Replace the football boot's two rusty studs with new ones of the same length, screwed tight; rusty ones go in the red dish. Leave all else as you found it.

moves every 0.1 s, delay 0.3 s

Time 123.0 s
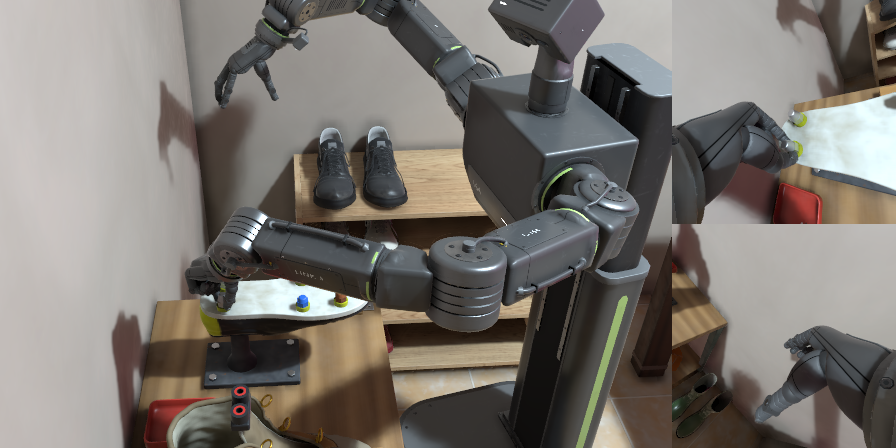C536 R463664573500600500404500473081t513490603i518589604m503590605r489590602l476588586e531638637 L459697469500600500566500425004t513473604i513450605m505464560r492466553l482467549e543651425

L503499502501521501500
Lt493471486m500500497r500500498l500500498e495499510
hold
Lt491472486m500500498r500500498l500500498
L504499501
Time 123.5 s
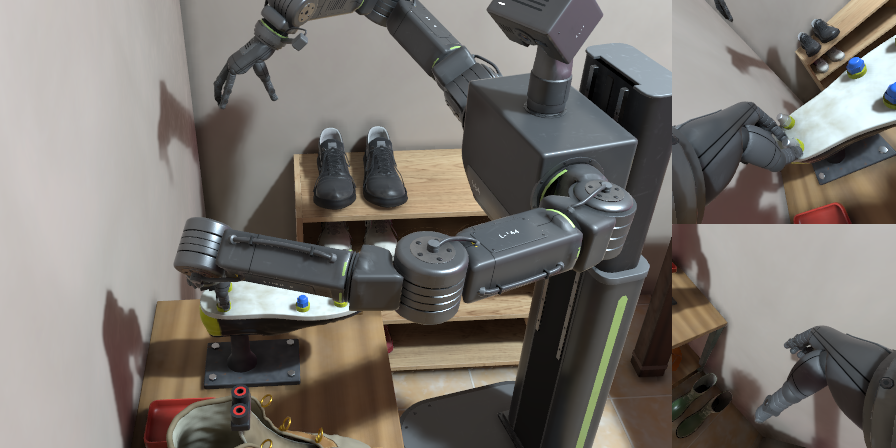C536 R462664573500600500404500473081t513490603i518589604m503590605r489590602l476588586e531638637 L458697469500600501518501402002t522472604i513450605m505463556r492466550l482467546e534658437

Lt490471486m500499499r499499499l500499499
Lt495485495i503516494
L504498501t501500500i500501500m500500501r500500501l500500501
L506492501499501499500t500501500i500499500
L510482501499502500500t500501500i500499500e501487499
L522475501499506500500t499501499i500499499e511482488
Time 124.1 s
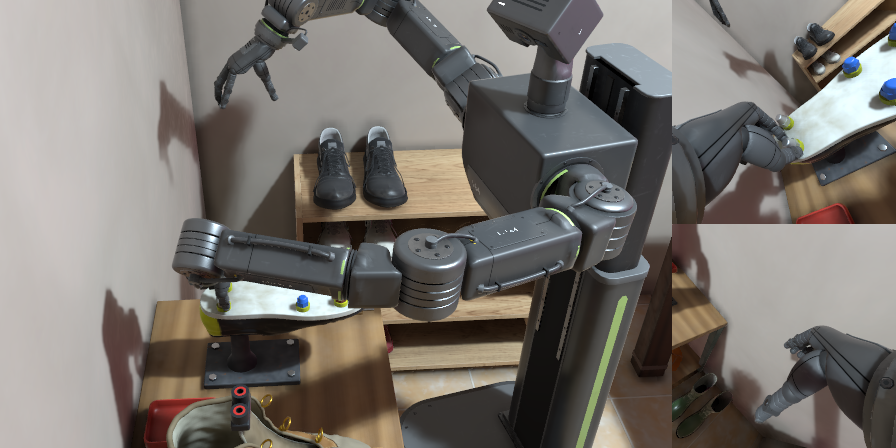C536 R463664573500600500404500473081t513490603i518589604m503590605r489590602l476588586e531638637 L458697469499600501517501401004t522473604i513449605m505463553r492466548l482466544e534657437

L540477501500513500500t499503500i500498500e519482475
L555484501500519500500t496509500i500491500m500500503r500500502l500500501e529482466
L565491502500524499500t494509501i500491500m500500504l500500503e531483466
L570494503500527499500t494507501m500500503r500499504e532483469
L571497503501528499500t495504500m500500505r500500503e531481474
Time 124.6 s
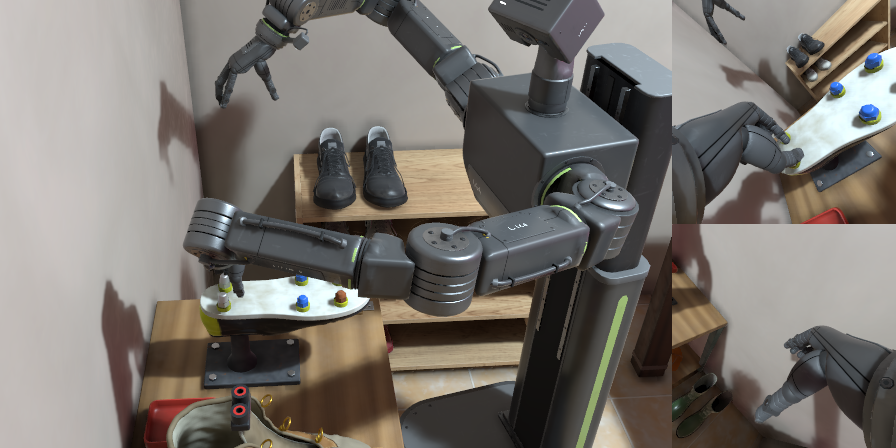C536 R463664573500600500404500473081t513490603i518589604m503590605r489590602l476588586e531638637 L467690470499600499507500400008t521475604i513446605m505463554r492466549l482467545e537652433

L569500503501526499500r499500503l500500501e530484477
L565506502501522499500t498501500i500499500l500500501e529491478
L553513502500516499500r500500502l500500501
L536520501m500500501l500500501
L519522501500504499500t499500500
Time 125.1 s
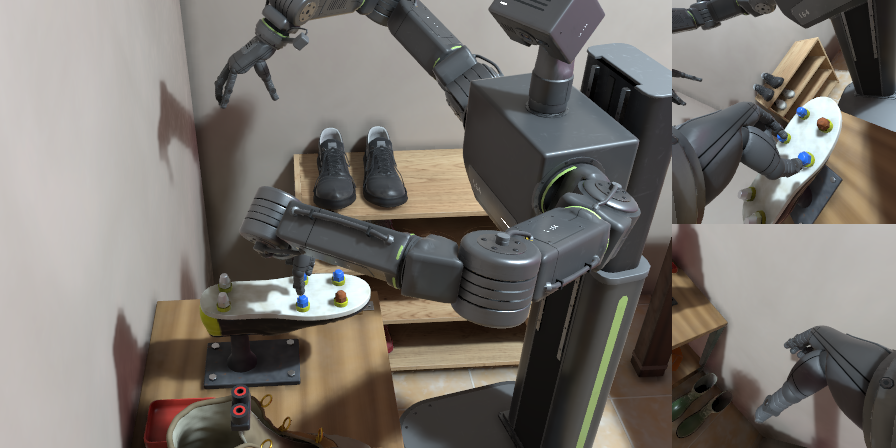C536 R463664573500600500404500473081t513490603i518589604m503590605r489590602l476588586e531638637 L497689471499600500468499405021t514484604i513438605m505463561r491466554l482467548e553644417

L508517502l501500501
L503510502l501501501
hold
L501502501
hold
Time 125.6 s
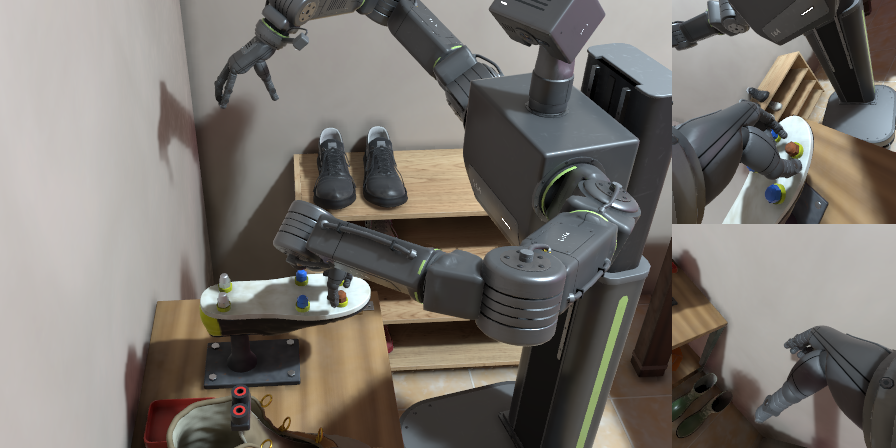C536 R463664573500600500404500473081t513490603i518589604m503590605r489590602l476588586e531638637 L505696472500600500461500408021t513484604i513437605m505463562r492466555l482467549e557646414

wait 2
L501500500t500497500i500502500
L501501500500501500500t500492500i500508500
Lt500488500i500511500
Lt500489500i500511500
Lt500497499i500503499
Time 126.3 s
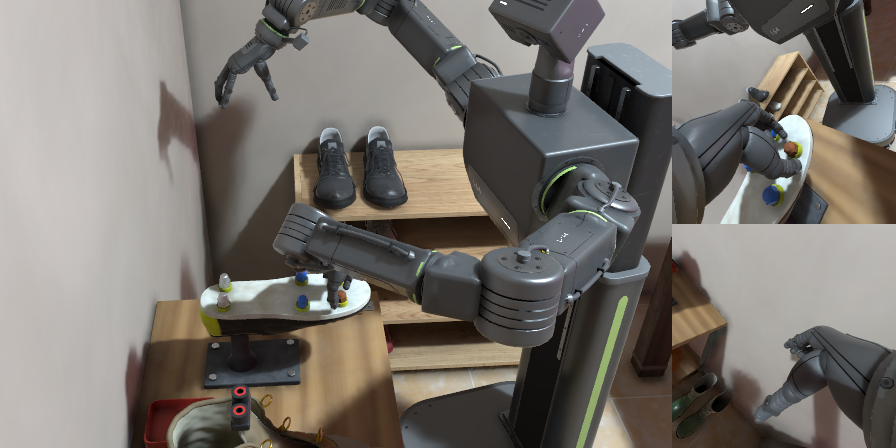C536 R463664573500600500404500473081t513490603i518589604m503590605r489590602l476588586e531638637 L505697472500600500461500408021t513484604i513438605m505463562r492466556l482468550e557647414

Lt501489496i502511496m500500498r500500498l500499499
Lt503478491i504521491m500500497l500500498
Lt503472487i505526487r500500497
Lt503474488m500500497l501500498
Lt503473487i505526487r500500498l501499498
Lt512474488m500500498
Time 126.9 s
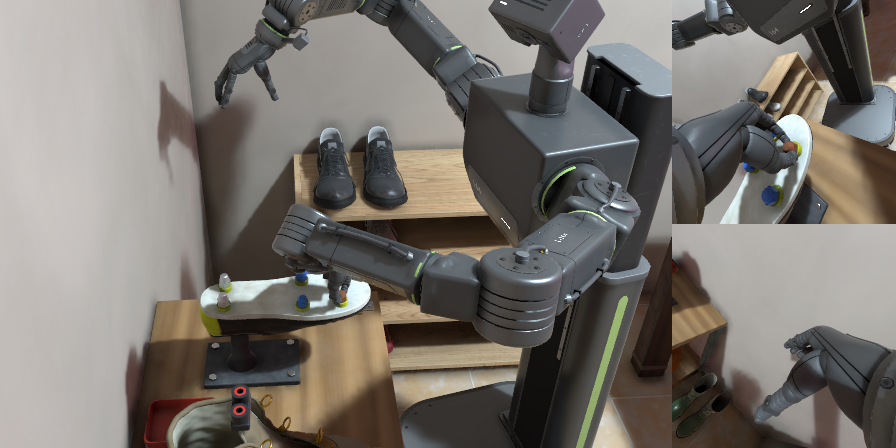C536 R463664573500600500404500473081t513490603i518589604m503590605r489590602l476588586e531638637 L505697472500600500460500408004t513473604i513449604m506463560r492466554l482467548e556647414

Ll500500499
hold
hold
hold
hold
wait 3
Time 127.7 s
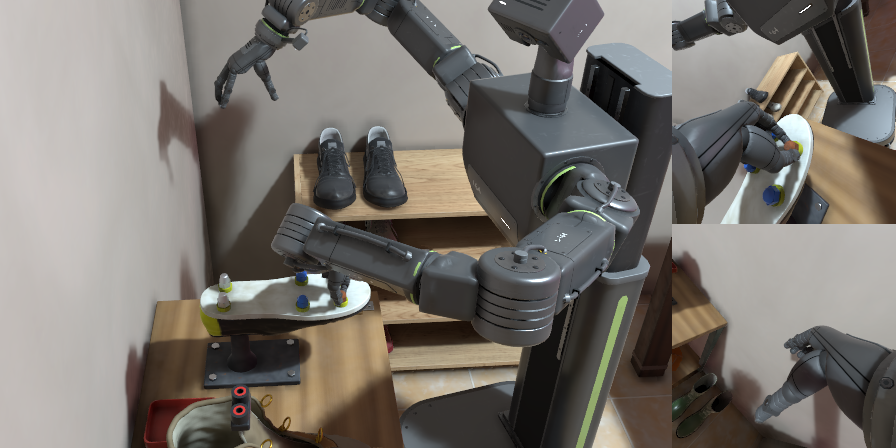C536 R463664573500600500404500473081t513490603i518589604m503590605r489590602l476588586e531638637 L505697473500600500460500409004t516473604i514450604m506463557r492466552l482467546e556647414

hold
L502500498500479500500e514496492
L502500498500459500500
L503499498500443500500
L503499497501438500500e542485482
L503500498501436500500
L505500499501436500500e534480492
L506499500501436501500e526486495
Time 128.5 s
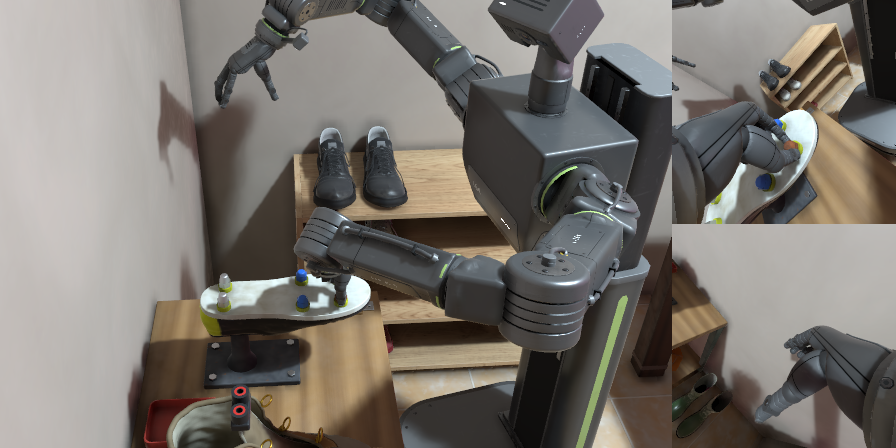C536 R463664573500600500404500473081t513490603i518589604m503590605r489590602l476588586e531638637 L504697472500600498511498401003t521472604i513449604m506463557r492466552l482467546e566644409

L507499501501437501500e515491498
L506499502501437501500e503489503
L505499503502439502500
L504498503501456502500
L503498504501475502500
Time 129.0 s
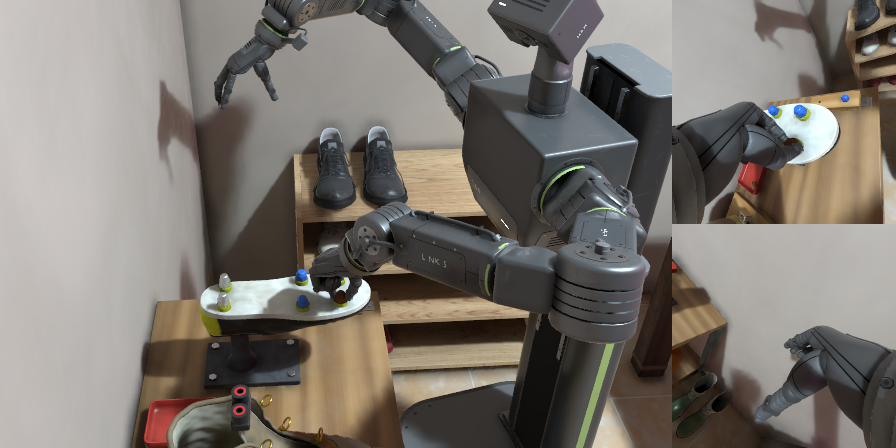C536 R462664572500600500404500473081t513490603i518589604m503590605r489590602l476588586e531638637 L505697471501600498585498448000t525469603i513449605m506463557r492466552l482467546e576637407

Lt498477489
Lt497477489
Lt496477489
hold
L502499504500501500500t498488495i503514495
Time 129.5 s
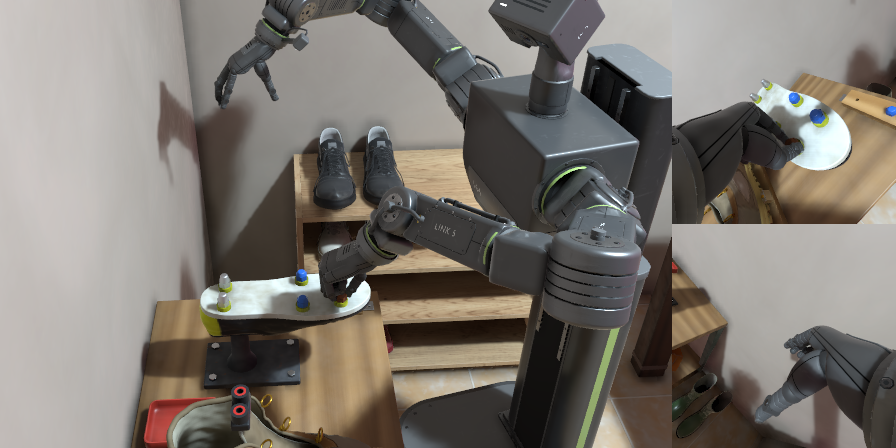C536 R463664572500600500404500472081t513490603i518589604m503590605r489590602l476588586e531638637 L505697471500600500599500485000t525469603i513449605m506463557r492466552l482467546e574635409

L502499504500502500500t501500500i500501500
L502499505500503500500t501501500i500499500
L502499504500503500500t501501500i500499500
L501500503500503500500t500502500i500499500
L501500501500503500500t500503500i500499499
L501500499500508500500t496508501i500495500m500500502r500500502l500500501
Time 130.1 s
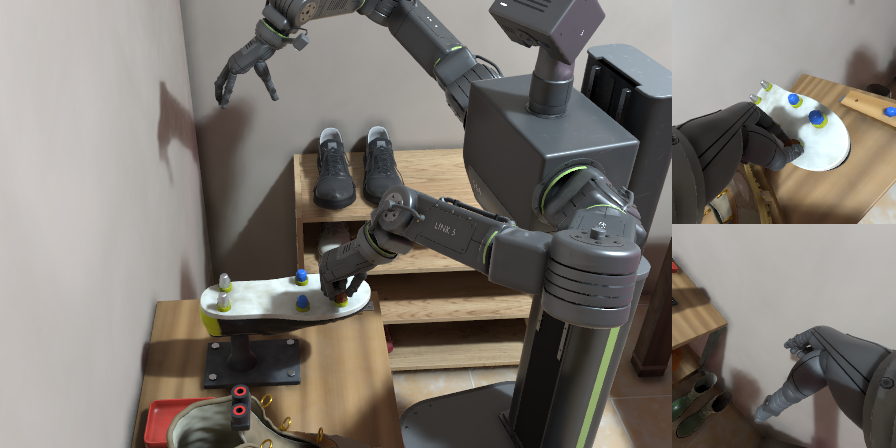C536 R463664572500600500404500473081t513490603i518589604m503590605r489590602l476588586e531638637 L506697471499600500599500484003t524471603i513446605m506463557r492466552l482467546e574635409

L501500499500515500500t492508501i500494500
L501500499500518500500t491506501i500496500l500500501
L501499500500516500500t493503501i500499500m500500503r500500502l500500501
L501499500500511500500t496502500i500501500l500500501
Lt497501500l500500501
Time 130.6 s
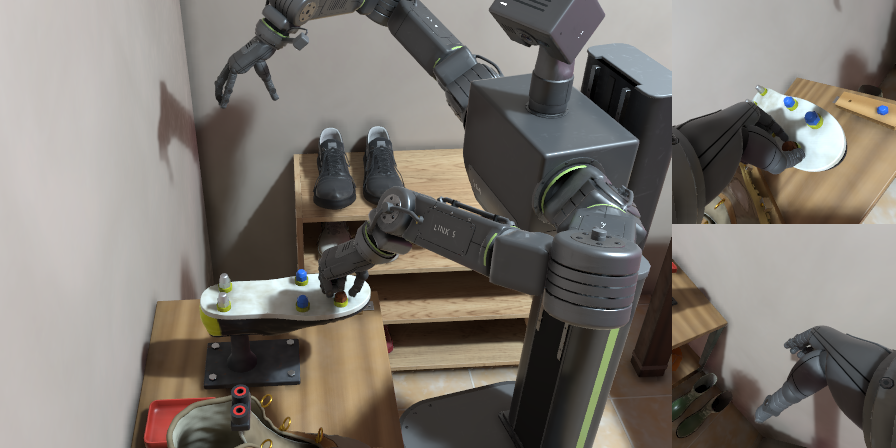C536 R463664573500600500404500473081t513490603i518589604m503590605r489590602l476588586e531638637 L506697472500600500597500474012t521477604i513441605m506463559r492466553l482467547e574636408

Lr500500501l500500501
Ll500500501
Ll500500501
Ll500500501
L502499501500501500500
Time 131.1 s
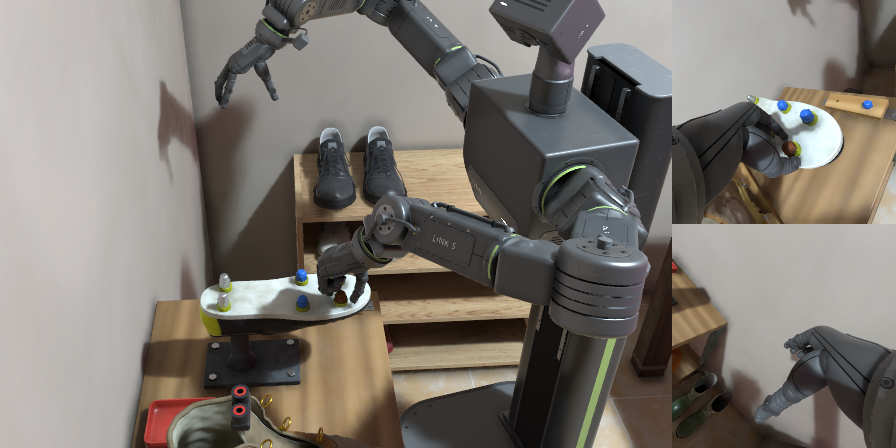C536 R463664573500600500404500473081t513490603i518589604m503590605r489590602l476588586e531638637 L506697472500600500592500460016t513481604i513440605m506463562r492466555l482467549e576637407

L506499510500503500500e496495503
L511499518500506500500e494493505
L516500514e500496501
L517500501m500500501e511502495
L505500477e520510489
L490500462e519513489
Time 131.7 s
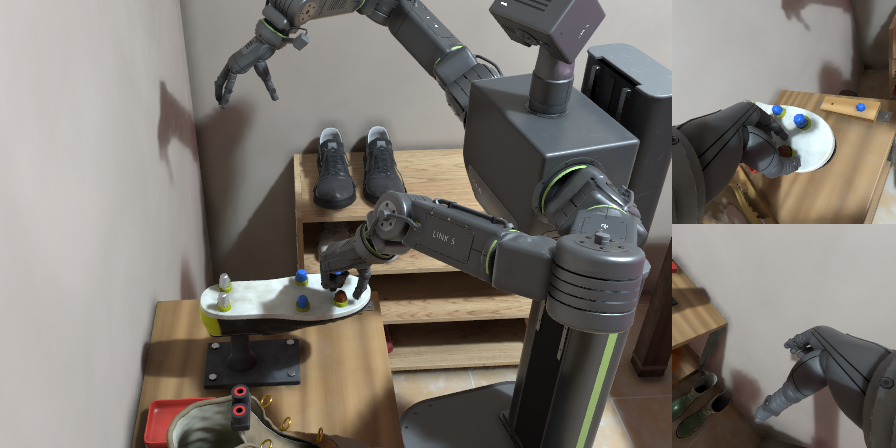C536 R463664573500600500404500473081t513490603i518589604m503590605r489590602l476588586e531638637 L508697476500600499590500456016t513481604i513441605m506463562r492466555l482467550e575636408

L473499472e498504499
L466500492
L482500522i500504500
L504499540
L527499531
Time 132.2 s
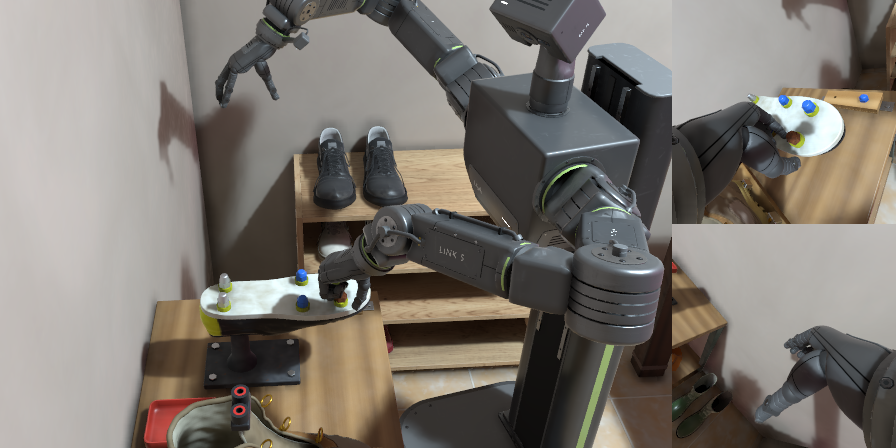C536 R463664573500600500404500473081t513490603i518589604m503590605r489590602l476588586e531638637 L503697468500600500589500455017t513481604i513440605m506463562r492466555l482467550e577638406

L536499508
L521499478t506494500e531510485
L498499460t502498500e526517485
L475500470t500499500e500514495
L466500492e478504506
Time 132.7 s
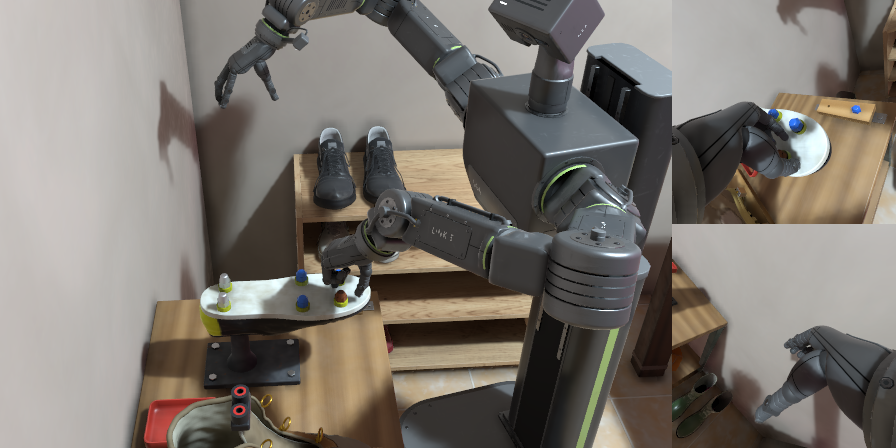C536 R463664573500600500404500473081t513490603i518589604m503590605r489590602l476588586e531638637 L509697476500600499589500455017t512482604i513441606m506463562r492466555l482467550e574635408

L482500522i499504499e469492514
L505499540
L528499530
L537499508t507497500
L520499478t507494500
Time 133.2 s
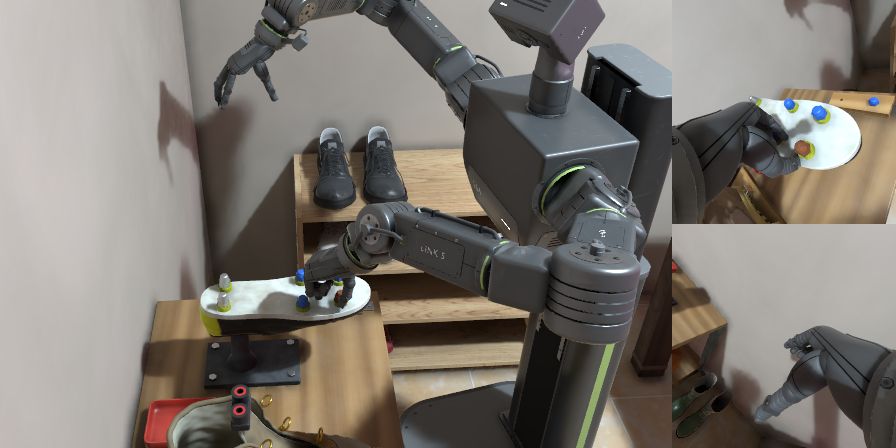C536 R462664572500600500404501472081t513490603i518589604m503590605r489590602l476588586e531638637 L502697473500600499589499455018t506483604i513441605m506463562r492466555l482467550e572637408

L497499460t502498500
L475500470
L466501491t499501500e479494509
L482500522e469487516
L505499540e475483516
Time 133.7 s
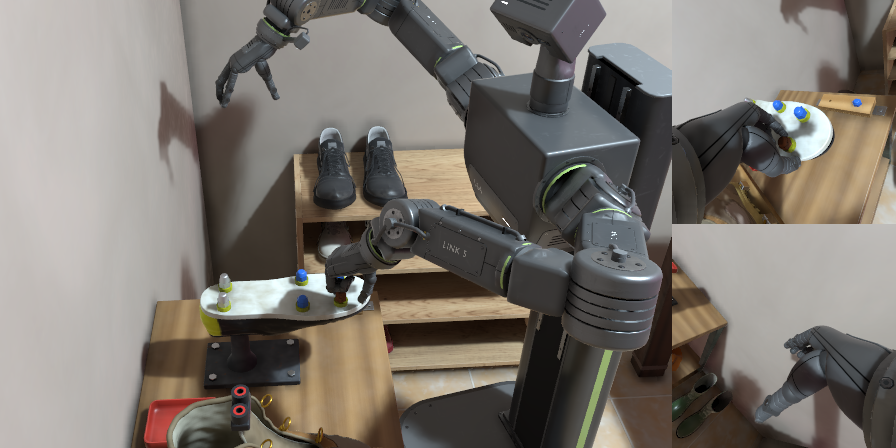C536 R463664573500600500404500473081t513490603i518589604m503590605r489590602l476588586e531638637 L506697469500600500589500455017t513480605i513438606m506463562r492466555l482467550e579641405

L528498531
L537498508t506497500
L521499478t506494500
L497500460t502498500
L475501469
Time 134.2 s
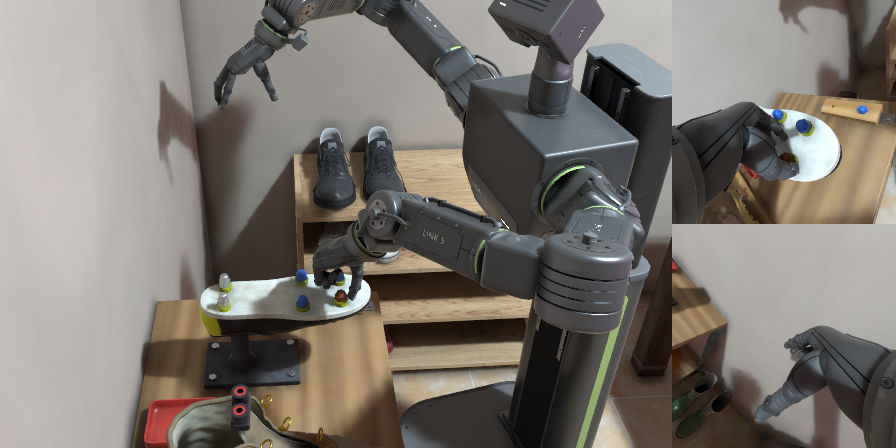C536 R463664572500600500404500472081t513490603i518589604m503590605r489590602l476588586e531638637 L506697477500600499589500455019t510484605i512441605m506463562r492466555l482467550e572636409

L466501491e479494509
L482500522e470485516
L505499541e474483516
L528498531e497491505
L537498508e519502492
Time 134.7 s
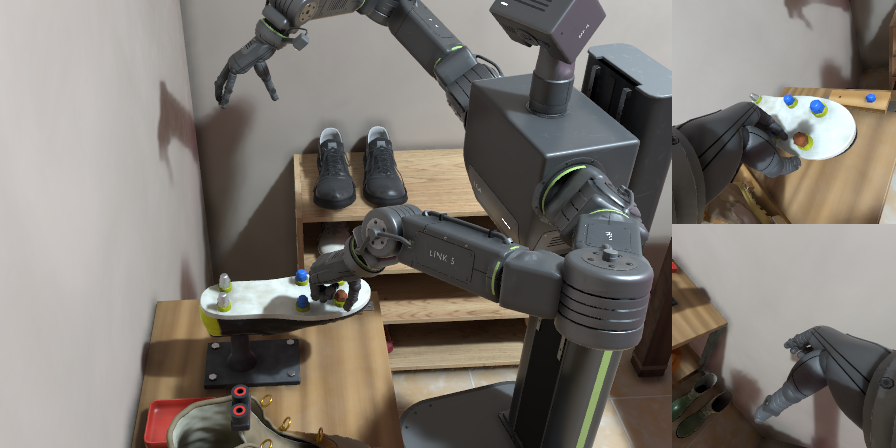C536 R462664572500600500404500473081t513490603i518589604m503590605r489590602l476588586e531638637 L501697470500600500589500455016t513481605i512441605m506463562r492466555l482467550e574638407

L521498477t505494499e531512485
L497500460t501498500e525515486
L475500470e501506497
L466501492e478496509
L482500522e470488515
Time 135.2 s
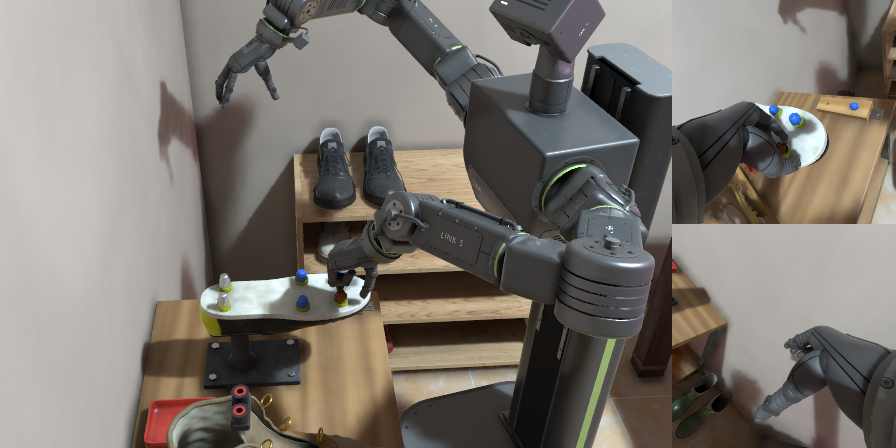C536 R463664573500600500404500473081t513490603i518589604m503590605r489590602l476588586e531638637 L509696472500600500589500455017t513480604i514437606m506463562r492466555l482467550e579639405

L505499540e475485516
L527498531e497492504
L537498508e519502492
L521499478t506494499e530512484
L498500460t501498499e526514486
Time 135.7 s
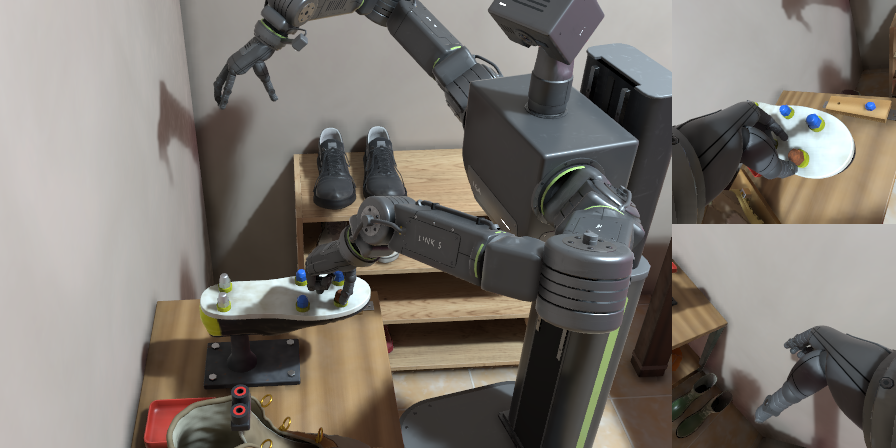C536 R462664572500600500404500472081t513490603i518589604m503590605r489590602l476588586e531638637 L504697476500600499589500455021t508486605i512441605m506463562r492466555l482467550e572635409

L475500470e501506497
L466501491t500501500e479496509
L482500522e469488516
L505499540e475485516
L527498531e497492504
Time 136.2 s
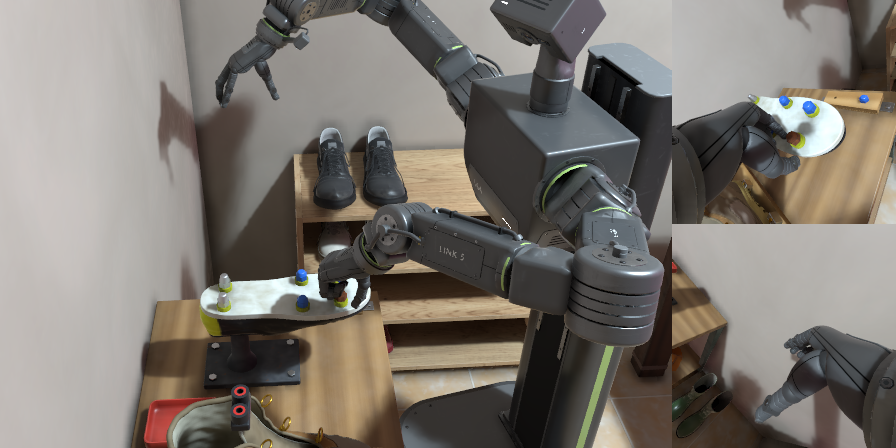C536 R463664573500600500404500473081t513490603i518589604m503590605r489590602l476588586e531638637 L503696468500600500589500455016t513480604i512440605m506463562r492466555l482467550e577638406

L537499508e519502492
L521499478t506494500e530512484
L498500460t501498500e525515486
L475500470e501506497
L466501491e479496509
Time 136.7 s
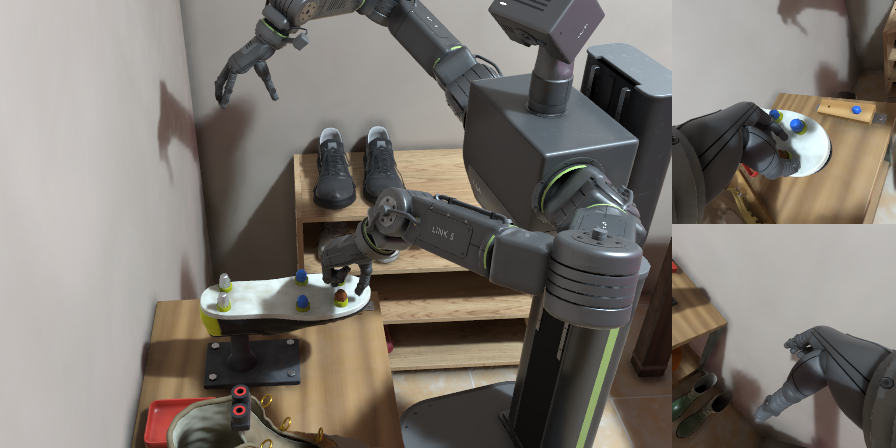C536 R463664573500600500404500472081t513490603i518589604m503590605r489590602l476588586e531638637 L510696475499600499589500455016t513481604i512441605m506463562r492466555l482467550e577636407

L482500522e470487516
L505499540e475485516
L527498531e497491504
L536498508e519502492
L520499478t506494500e530512484
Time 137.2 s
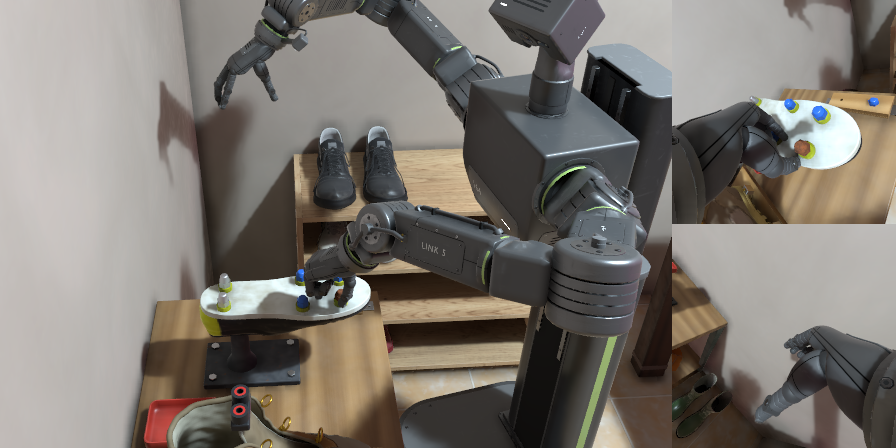C536 R462664572500600500404501473081t513490603i518589604m503590605r489590602l476588586e531638637 L501697471500600500589499455016t512481604i512441605m506463562r492466555l482467550e574637408

L499500459t501498500e527516485
L484500468e508509494
L481501487e492500502
L491500507e486495506
L501499518e487492507
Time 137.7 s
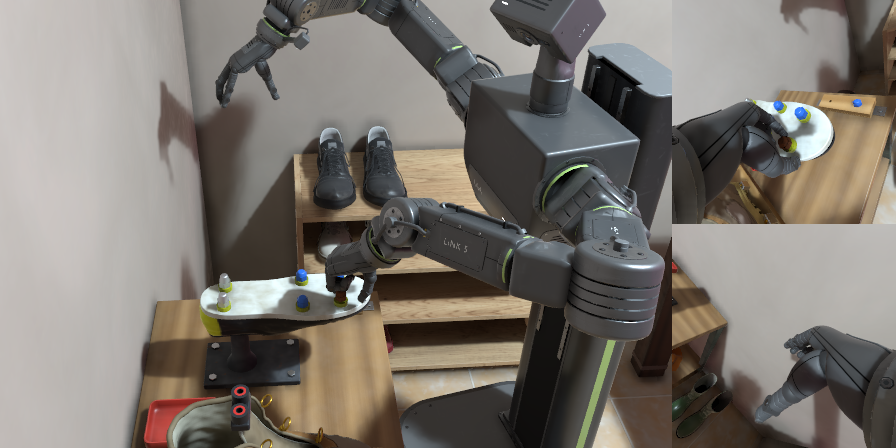C536 R463664573500600500404500473081t513490603i518589604m503590605r489590602l476588586e531638637 L507696468500600500589500455017t513480604i512437606m506463562r492466555l482467550e580638405

L506499516t500501500
L505499509500499501500
L502500503
hold
hold
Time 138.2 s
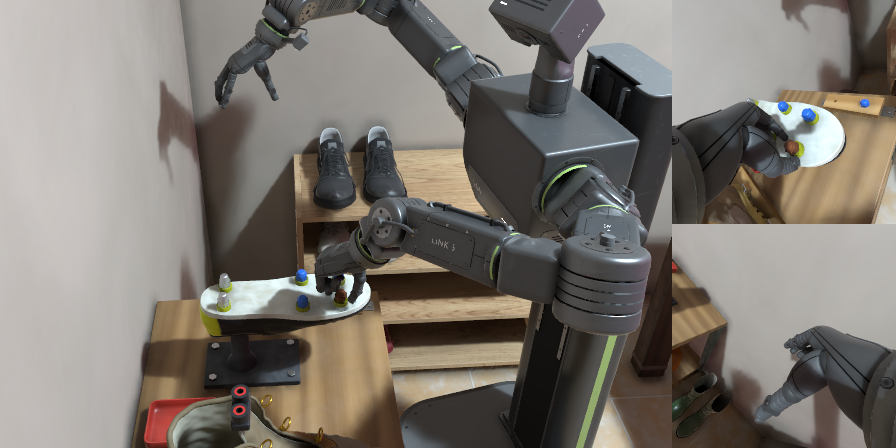C536 R463664573500600500404500473081t513490603i518589604m503590605r489590602l476588586e531638637 L505696472500600500589500455016t513481604i512441605m506463562r492466555l482467550e576636407

hold
hold
hold
L502500500500492500500t500498500i500502500
L502500500500485500500t500492500i500508500
L501500501500486500500t500498500i500502500
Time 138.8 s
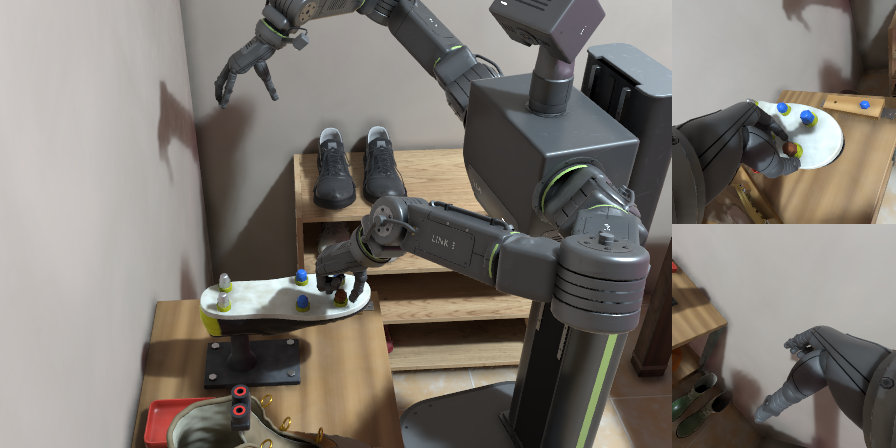C536 R463664573500600500404500473081t513490603i518589604m503590605r489590602l476588586e531638637 L505696472500600500590500456016t513481604i512441605m506463562r492466555l482467550e576636407

L501499501500493500500t500493499i501507499m500500499r500500499
L501500500500498500500t500497500i500504500m499500500r499500500
L501500500500498500500
L501500500500490500500t501500500i500501500
L501500500500479500500t501494498i501507497m500500499r500500499l501500499e490491508
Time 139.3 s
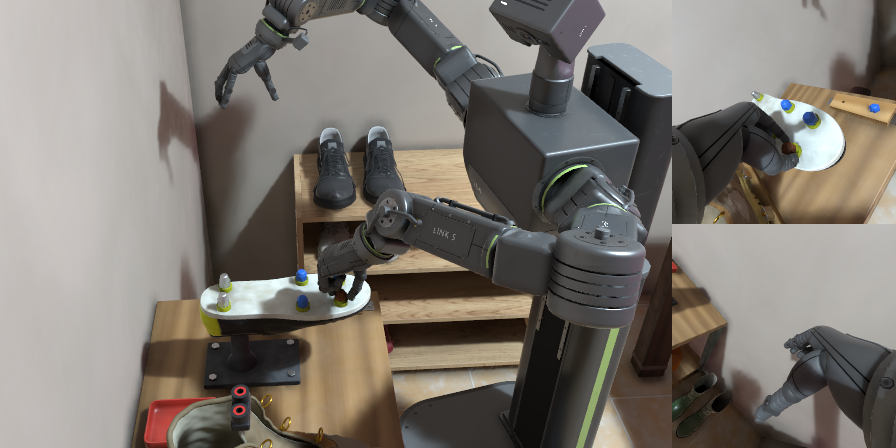C536 R463664573500600500404500473081t513490603i518589604m503590605r489590602l476588586e531638637 L506696473500600500595500468007t513475604i513447605m506463562r492466555l482467550e575635408

L502500500500461500500t501488496i502512495m500500497r500500497l501500498
L501499500500444500500t501487496i502513495e467476529
L501498500500433501500i502514495m500500497l501500498e458465544
L501498500499429501500m500500497r500500498l501500498e457449565
L502497500499429501500r500500498e464439583
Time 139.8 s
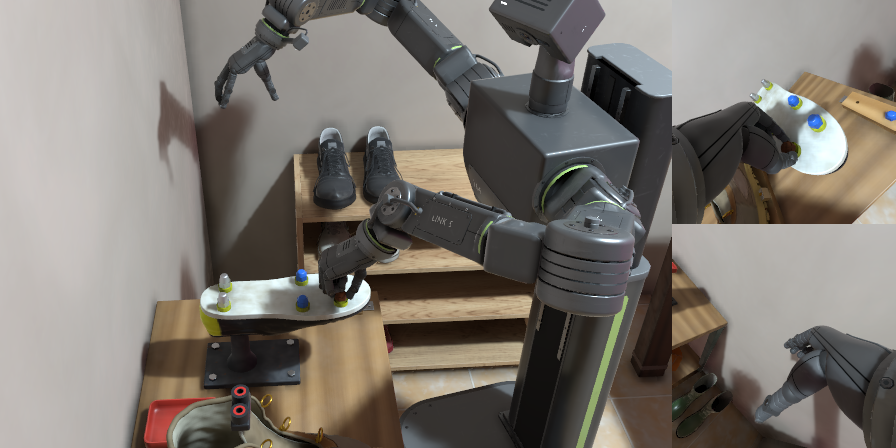C536 R463664573500600500404500473081t513490603i518589604m503590605r489590602l476588586e531638637 L506697473501600500600499496005t512473604i513448605m505463561r491466553l482467548e572633410

L502497500498432501500m500500497r500500498l500500498e474440593
L502495500498446501500e486455580
L502493500499464501500m500500498r500500498l500500498e495471557
L502491499499481500500m500500498r500499498e501483531
L502490498500491500500
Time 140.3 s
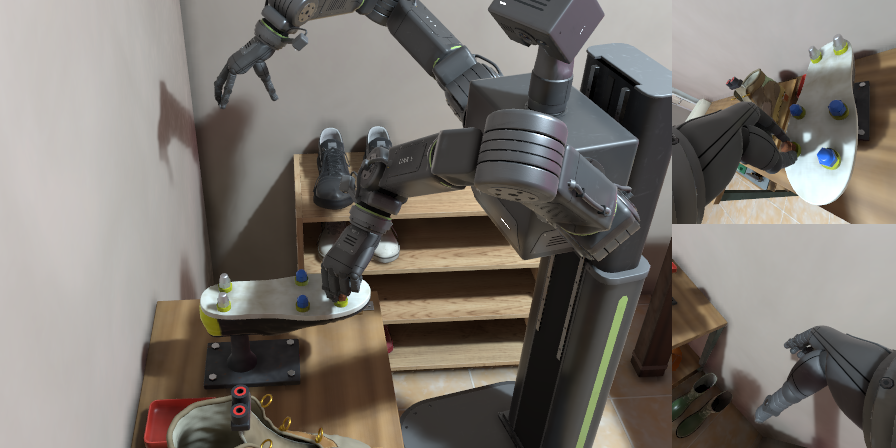C536 R462664573500600500404500473081t513490603i518589604m503590605r489590602l476588586e531638637 L505697473500600501559499581004t513472604i513448605m505463556r492467551l482467545e557613436

L501493498
L501496499m500499498r500499499l500499499
hold
hold
hold
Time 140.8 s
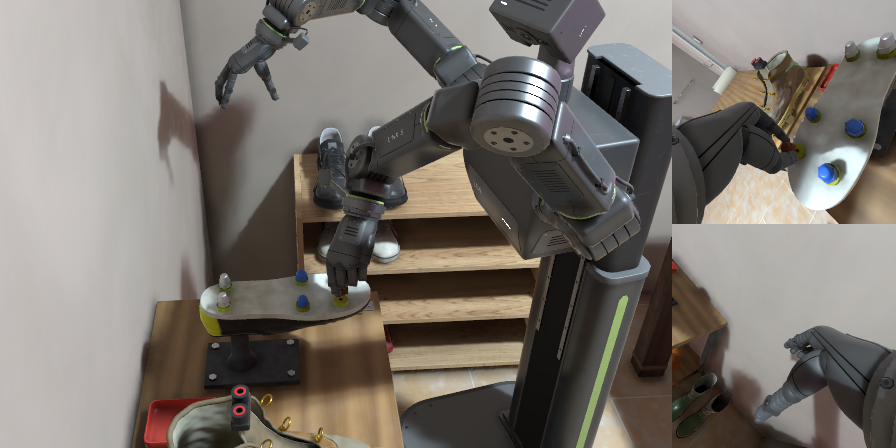C536 R463664573500600500404500472081t513490603i518589604m503590605r489590602l476588586e531638637 L506693472500600500538500593005t513473604i513448605m505463554r492466548l482467544e557605450

hold
L500487499500501500500r500499499l500499500
L496475497
L480471490501502500500
L463476482503502501500
L449489475503503501500e486515489
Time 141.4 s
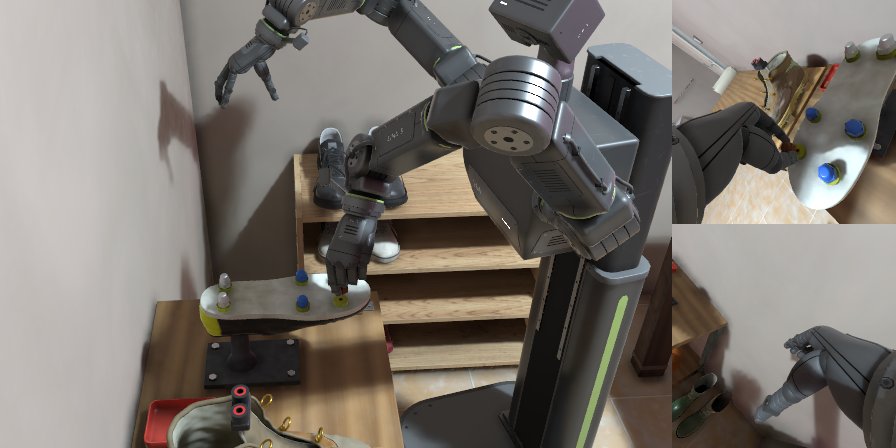C536 R463664573500600500404500473081t513490603i518589604m503590605r489590602l476588586e531638637 L505691473500600500538500592005t513473604i513448605m505462552r492465547l482465543e559604450

L442500472504503501500e478521491
L439508471504504501500e473526493
L438511471504504502500e471530494
L439511470504505503500e471533495
L439511470504505503500
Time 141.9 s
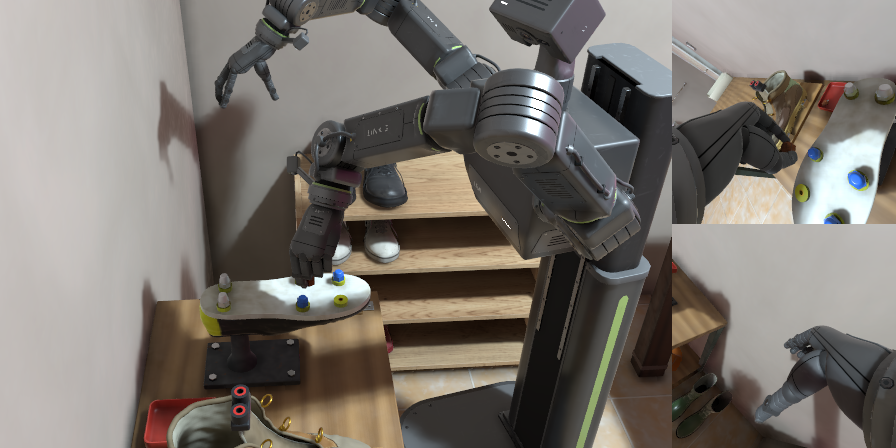C536 R463664573500600500404500473081t513490603i518589604m503590605r489590602l476588586e531638637 L488685465500600504541496591005t513473604i513448605m505462552r492464547l482465543e554610445

L438512470504505503500e468545494
L438513470504505503500
L439517470504505503500
L442522472505504504500e466562509
L452535476504504504500e469567510
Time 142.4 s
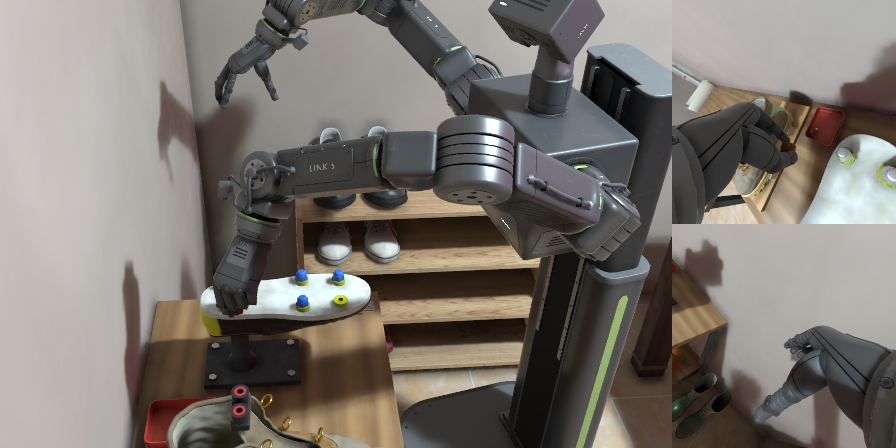C536 R463664573500600500404500473081t513490603i518589604m503590605r489590602l476588586e531638637 L461689454499599510548491587005t513473604i513448605m505462552r492464547l482465543e541626443

L464549481504504503500
L479561486503503503500
L490566492503503503500
L497563497
L500556499502502502500
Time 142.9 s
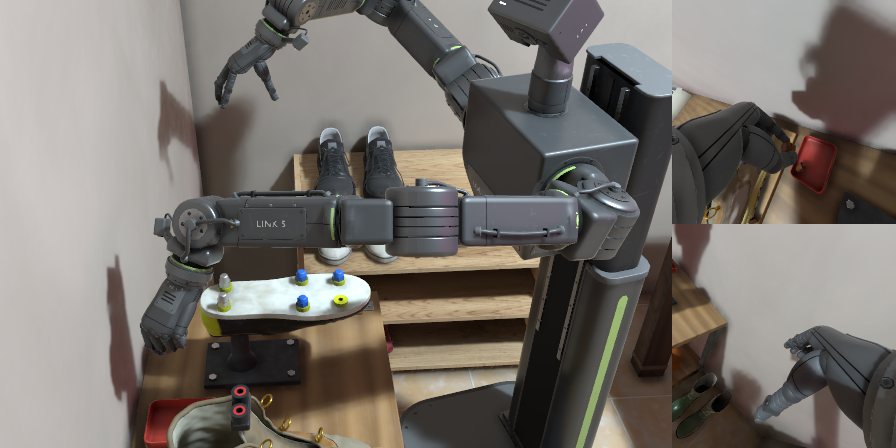C536 R463664573500600500404500473081t513490603i518589604m503590605r489590602l476588586e531638637 L441700445498599516553487584005t513473604i513448605m505462552r492464547l482465543e531646447

L501543500
L502531500
L502518500
hold
hold
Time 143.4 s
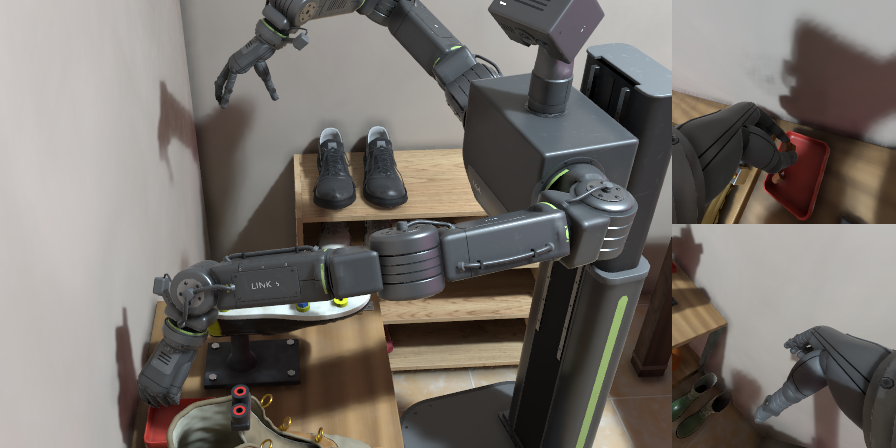C536 R463664573500600500404500473081t513490603i518589604m503590605r489590602l476588586e531638637 L438725443496598520556486582005t513473604i513448605m505462552r492464547l482465543e528664448

hold
hold
L502506500
L502512500
L502516500
L502515499
